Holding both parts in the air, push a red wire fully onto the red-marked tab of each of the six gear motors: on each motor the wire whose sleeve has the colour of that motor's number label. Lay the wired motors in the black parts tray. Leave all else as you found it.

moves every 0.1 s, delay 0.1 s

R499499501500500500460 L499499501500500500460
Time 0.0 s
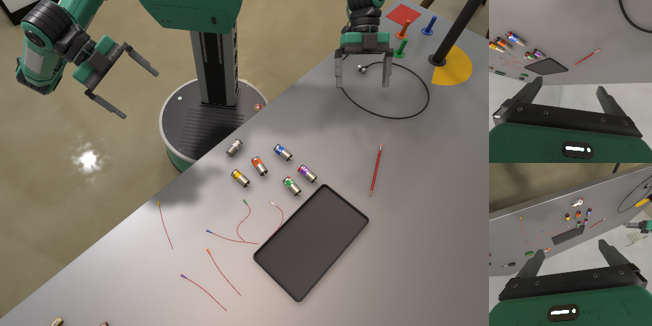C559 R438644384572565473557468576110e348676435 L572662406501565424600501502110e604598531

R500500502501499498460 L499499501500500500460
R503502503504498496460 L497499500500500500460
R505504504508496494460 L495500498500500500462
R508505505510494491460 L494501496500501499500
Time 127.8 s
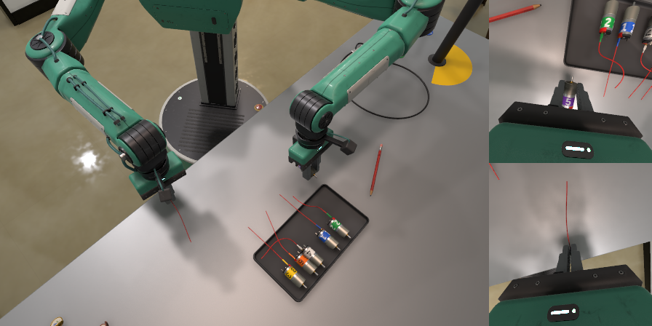C559 R450690340507599490419500441004e382641414 L539691359514598485428500431024e597623432

R511474501488506489500 L487485494510493510500e488495487
R513475501487506489500 L485485494510492511500e487499485
R514477501487507489500 L483487494510492510500e486498485
R515478500488507488500 L482488493510493510500
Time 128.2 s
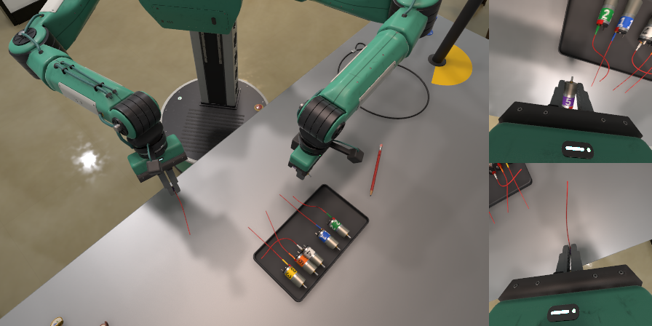C559 R456676340522592468413504451004e373639416 L532684356498600503438501422024e593620428

R515479500488506489500 L482490492510493510500
R516480500487506489500 L482492492510492510500
R517482500487507489500 L481493492510492510500
R517483499488507489500 L480494492510493510500
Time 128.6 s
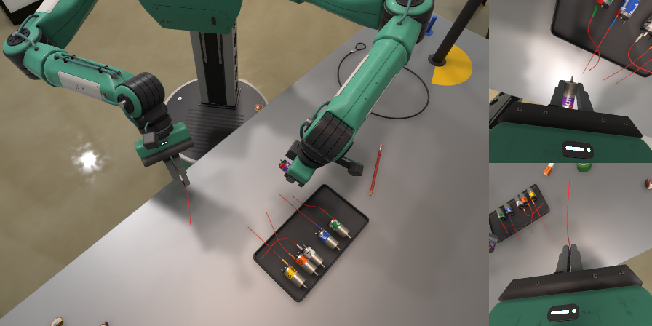C559 R462669340531582451410509458004e369641417 L525680352484597516445505416024e587621421

R518483499487506489500e501505500 L479495492510492510500
R518485499487506489500 L480495492509492510500
R518486499487507489500 L480495492509492510500
R518488499487507489500 L480496491510492510500
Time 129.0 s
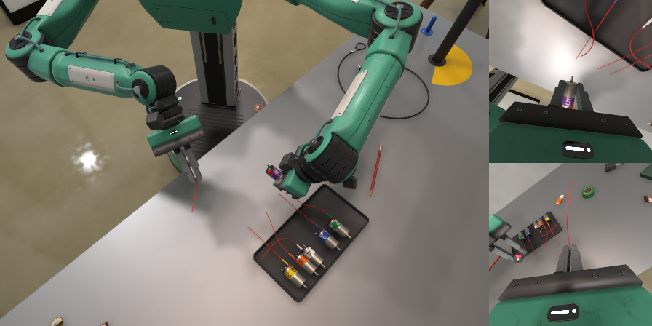C559 R470662339537565434408517465004e369643417 L517678348466590528454511412024e580623415

R518490498487506489500 L480497492510493511500
R518491498487506489500 L481498493510493510500
R517491497487507488500 L483498493510492510500
R516493497487507489500 L483497493510492510500
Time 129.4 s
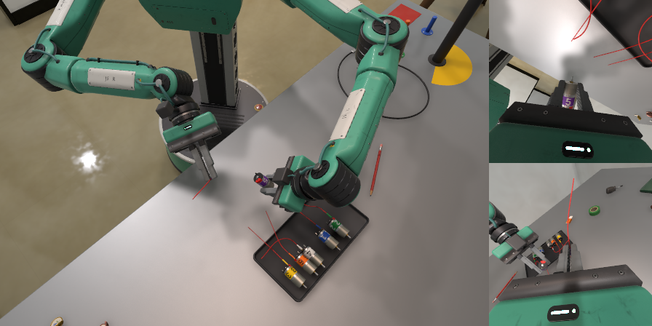C559 R479657337539542418408527471004e373651417 L507677344447576538463520409024e574628410

R515495496487507489500e519525502 L484498494510492510500
R515497496487507489500e521526503 L485498495510493510500
R514499495488506490500 L487497495509493510500
R514500493489506491500 L487496495508493509500
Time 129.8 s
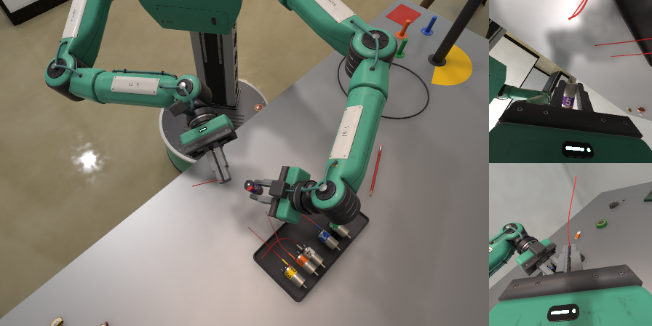C559 R487656335534519408411537474004e382662418 L501677340432560542470529409024e569634407

R512501492492504493500 L489495496506495506500
R510503493496502497500 L492495498503498503500
R504502496498501499500
hold
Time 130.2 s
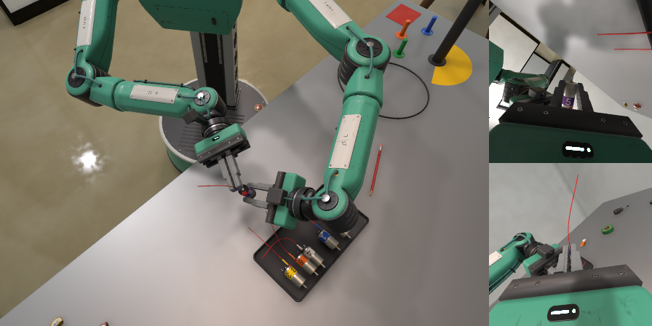C559 R492657331530508405413542475004e391670419 L497675338425552542473534410024e566638405

hold
hold
R500501501
R501503501500500499500
R502505502500501498500
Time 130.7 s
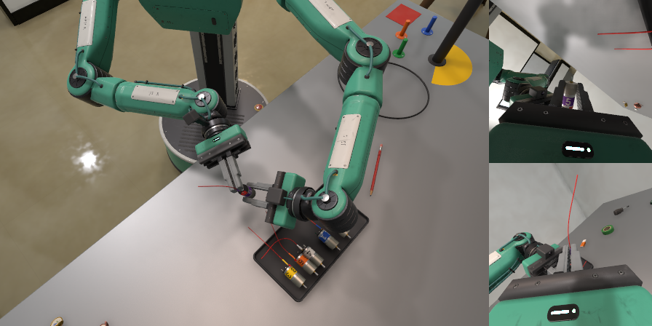C559 R492658330530507405413542475004e392671419 L497676338425552542473534410024e566638405

R502505503
R502504503
R501503502499500500500
R500503502e502500500
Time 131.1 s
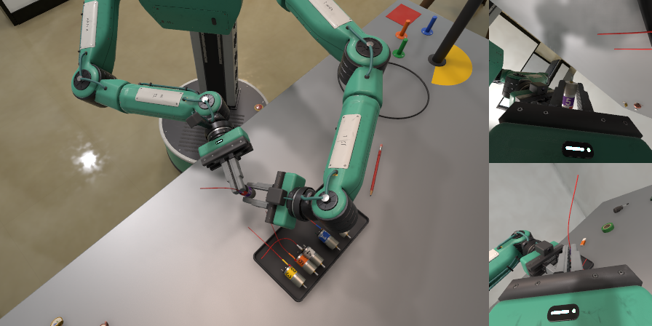C559 R493660331529507405413544476004e393673420 L497676338425552542473534410024e566638405

R500502502
hold
hold
R501503502501500500500
R502506503502499500500
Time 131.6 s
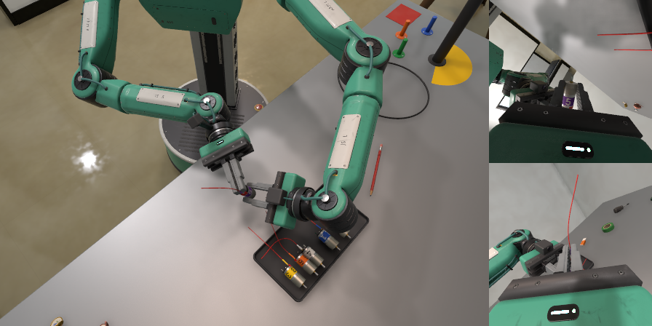C559 R493661331529506405413543476004e393673420 L497676338425552542473534410024e566638405

R503508503
R503508503502499500500
R504508504503499501500
R504509504
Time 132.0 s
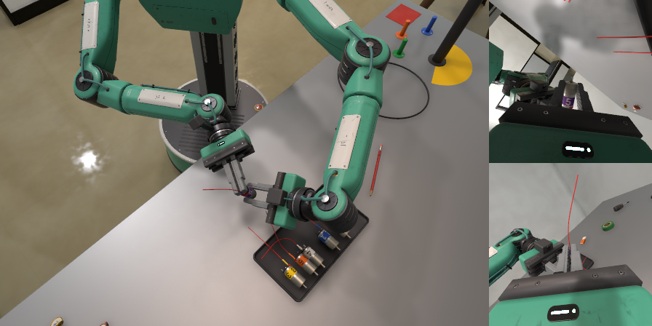C559 R494663331529506405413544476004e394674421 L497677339426552542474534410024e566638405

R504509504
R503507503502498500500
hold
R502506504
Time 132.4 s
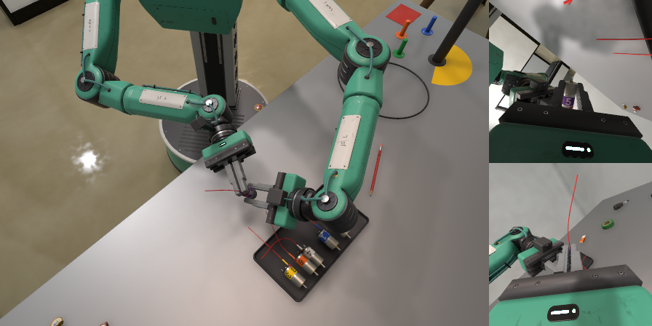C559 R494664332529507405413544476004e394675421 L498677339426553542474535410024e566638405

hold
hold
R501502503
R499498502501500500500
R498495501500500500500
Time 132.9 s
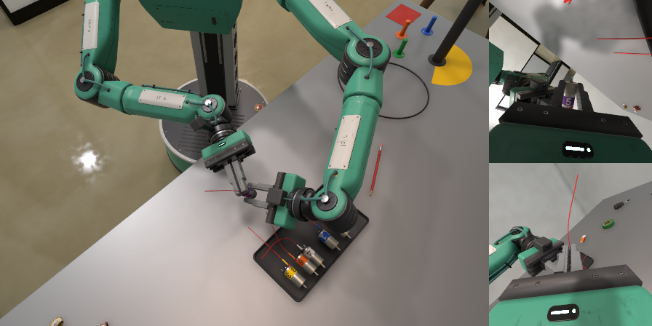C559 R494664332530507405413544476004e394674421 L498677339426553542473534410024e566638405

R498494501499500500500e499495498
R497495501
R497495501
hold
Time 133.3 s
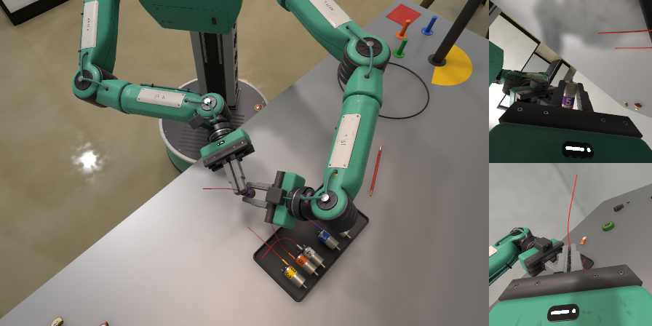C559 R494662331530506405413544476004e394673420 L497675338425552542473533410024e566638405

hold
hold
R499498501499501500516
R499499501
hold
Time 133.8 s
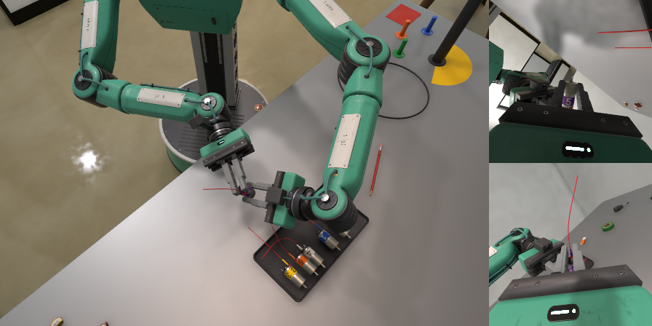C559 R494662331529506405413543476019e394673420 L497675338425552542473534410024e566638405

hold
R499499502
hold
hold
R499499501
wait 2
R497498509 L502497497499500499500
R494497517501499500500 L505497493498501498500
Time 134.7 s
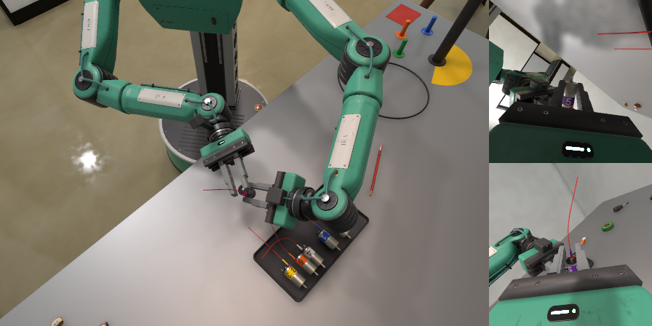C559 R494662331529506404413543476020e394673420 L497676338425552542473534410024e566638405

R493496519502498501500 L509496493495504494500
R493496516503498503500 L513496494491507490500
R494495514504498504500e489490497 L517496495489508489500
R495495513504498504500e490488496 L520497497488508488500
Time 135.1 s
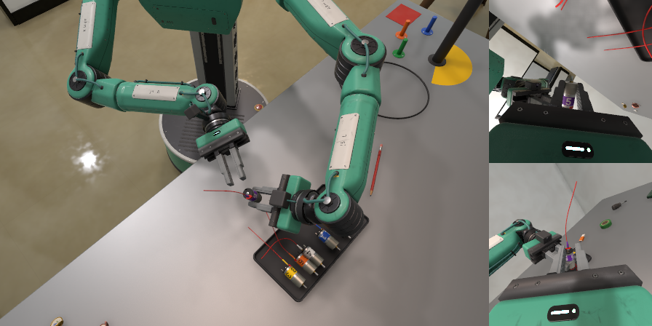C559 R491661338531510405413542476020e389674421 L501675335433561541471529409024e562634403

R494495513504498504500 L524498497488508488500
R493494513505497504500 L526499497489508488500e499485501
R492493512505497504500 L529500498489508488500e503484503
R492492512504498503500 L531499498489508488500
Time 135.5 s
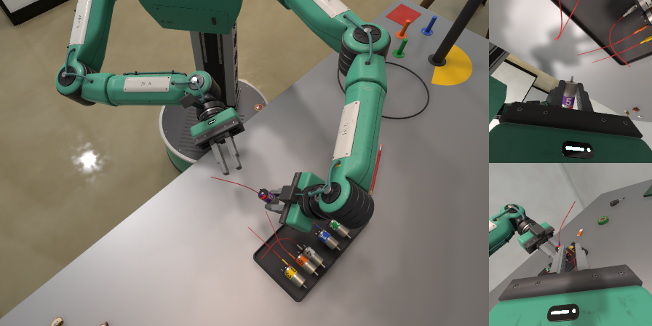C559 R489659344534518408411538475020e383669420 L512675333450579536463519409024e563628404

R493492512504498503500 L533501498489508488500
R492492512504498504500 L535502498489508489500
R491491512504498504500 L536503499489508489500
R491491512505497504500 L536504499489507488500
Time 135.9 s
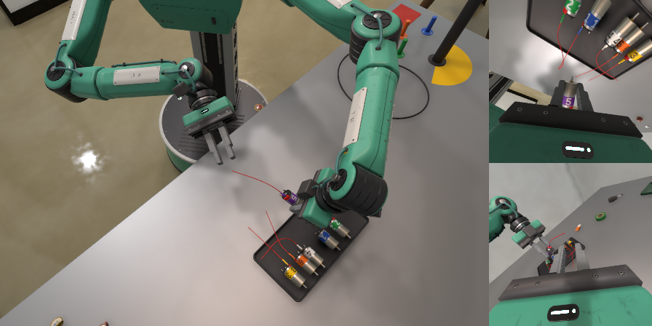C559 R485656349536526410410535474020e379665419 L527676331469591526455510411024e568622407

R490491512505497504500 L534505499489507488500
R491492511504498503500 L533506500489508489500
R491492511504498503500 L533507500489508489500
R490492511504498504500e490486499 L532508500488508488500e516496513
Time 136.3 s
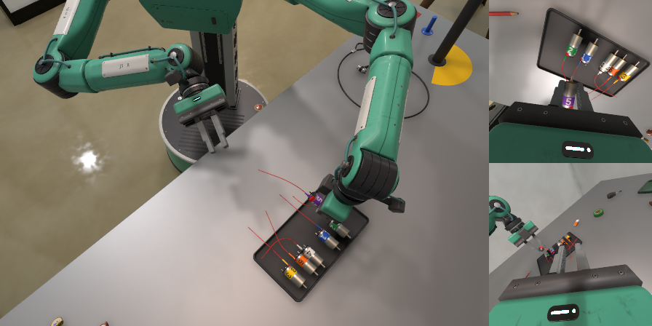C559 R482653354537534414409532473020e374660418 L542679330488598513446504416024e577620413

R490493511504498504500 L528508500488508488500e515497512
R490493511505497504500 L525509500489508488500e514500512
R491495510505497504500 L521509500489508489500e513501511
R491497510505498504500 L518511501489508489500e512500511
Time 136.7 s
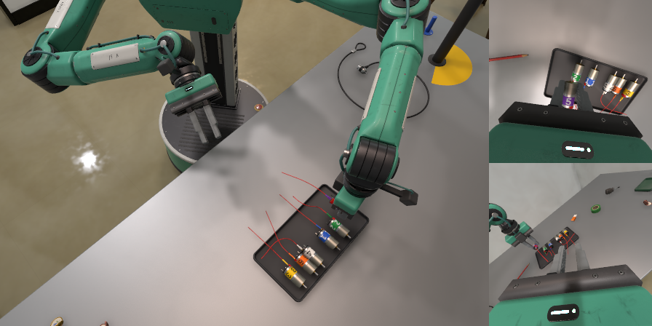C559 R478650358539542418408528471020e370654418 L556683329506600495436500423024e585619420

R491502510505498504500 L515514501490507490500e510503509
R490506510505497504500 L512516501492505492500
R493510506 L507515501496502496500
R496511503501499501500 L502510501
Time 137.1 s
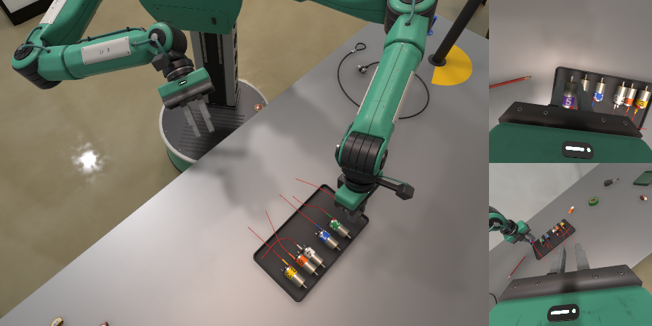C559 R474651362539550423408525470020e366651419 L563690329520596480429500430024e590620425

R498508502 L500504501500500499500
hold
hold
hold
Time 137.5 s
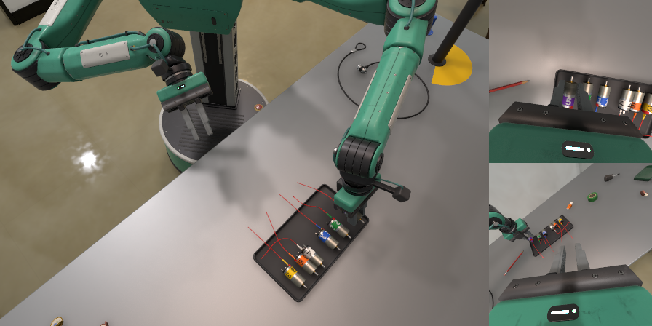C559 R473655363539551423408524469020e365653420 L564693329521595479428500430024e590621424

hold
L499502501500500501500
L499506501
L500509501
L499511501
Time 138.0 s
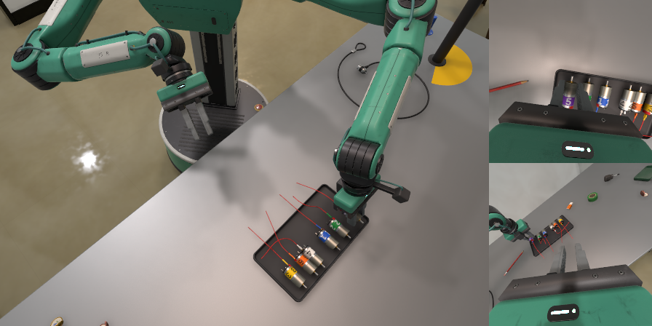C559 R473655363539551423408524469020e365653420 L564695329520596479428500430024e590621424

L499510501
L499507501
L499504502
L499502502
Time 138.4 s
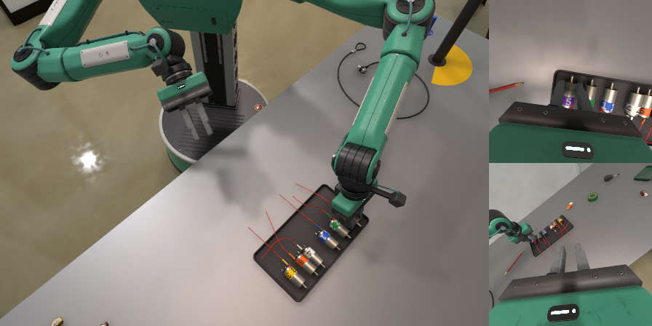C559 R473655363539551423408524469020e365653420 L564700329520596479428500430024e590623424

hold
hold
L500500501500500500510
L500499501500500500507
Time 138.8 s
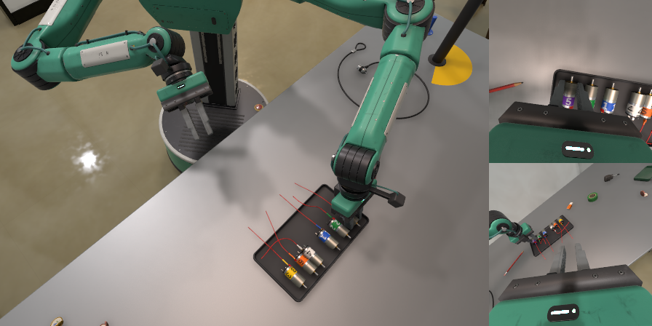C559 R473655363539551423408524469020e365653420 L564700329520596479428499430024e590624424

hold
hold
hold
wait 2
L499489501
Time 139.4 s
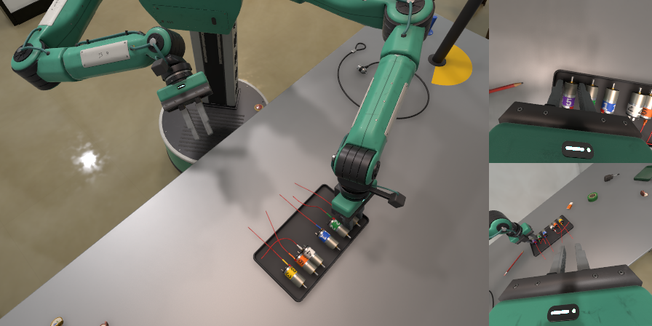C559 R473655363539551423408524469020e365653420 L564700329520596479428499430031e590624424

L499478502
L499465505
L500458510
L500456519e509485513
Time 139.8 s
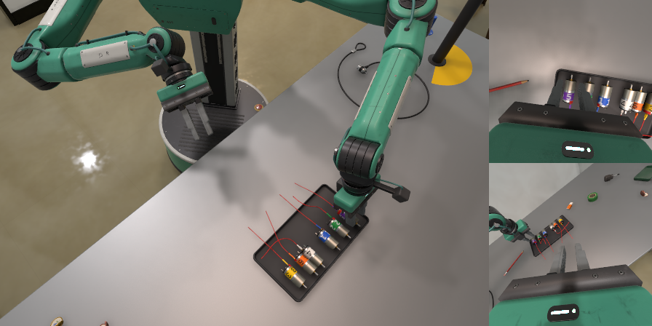C559 R473655363539551423408524469020e365653420 L564692330520596479428499430031e591621425

L500462528e514487520
L501468535e517493523
L501474540e519498526
L501480541
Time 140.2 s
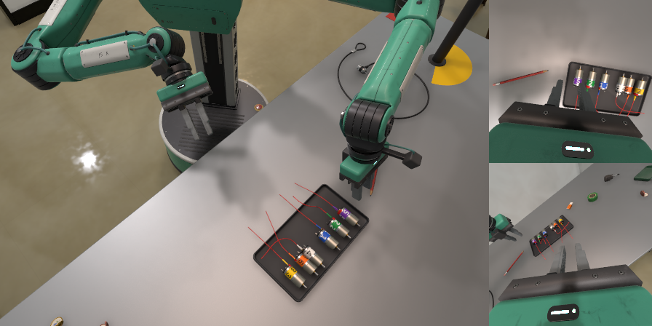C559 R473655363539551423408524469020e365653420 L564675341520596478428499430031e598616435

L501484539
L501490530
L501494520
L500497510
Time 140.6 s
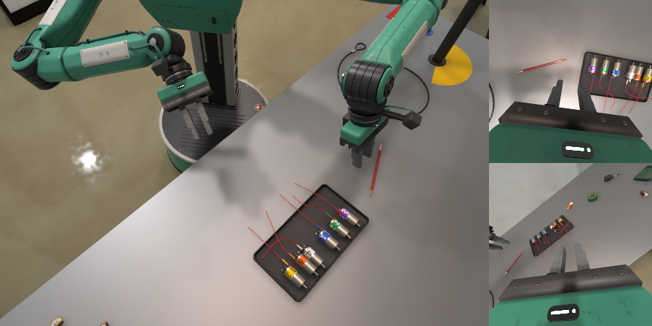C559 R473655363539551423408524469020e365653420 L565668356520595478428499430031e606618446

hold
hold
hold
hold
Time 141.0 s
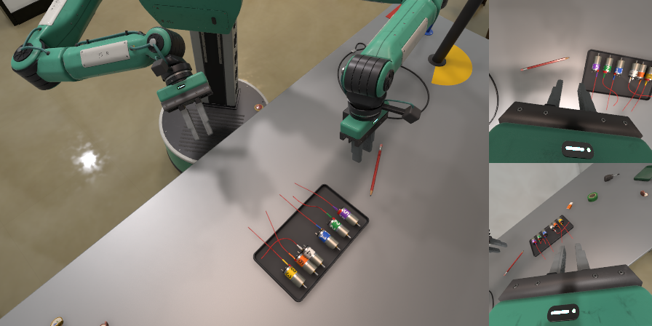C559 R473655363539551423408524469020e365653420 L565668359520596479428500430031e607618448

hold
hold
hold
hold
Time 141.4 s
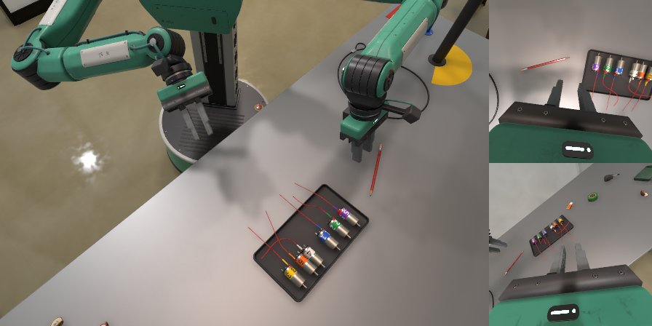C559 R473655363539551423408524469020e365653420 L565668359520596479428500430031e607618448

hold
hold
hold
hold
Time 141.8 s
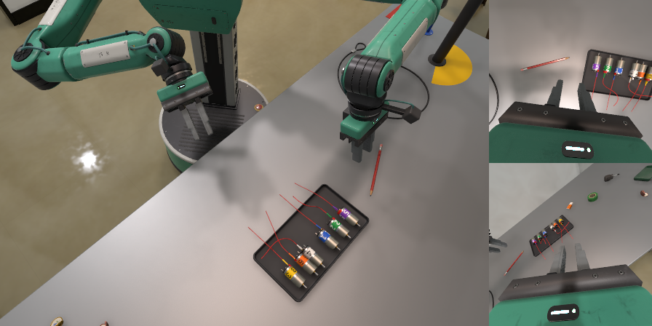C559 R473655363539551423408524469020e365653420 L565668359520596479428500430031e607618448

done
